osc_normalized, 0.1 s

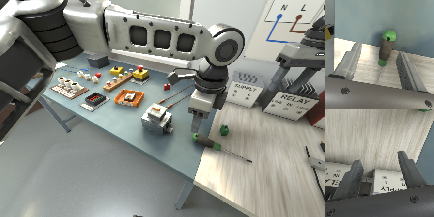R 482 -334 199, 0 0 -100, 0 100 0, 54. L 371 -71 130, 1 -1 -100, 92 -39 1, 54. Base. Head 6 42. Camera 123 10 397, 74 8 -67, 11 -99 0

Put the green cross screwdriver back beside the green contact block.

[0.000, 0.000, 0.000, 0.000, 0.000, 0.000, 0.02, 0.001, 0.005, 0.006, 0.000, 0.000, 0.000, 0.02, 0.000, 0.000, 0.000, 0.000, 0.000]
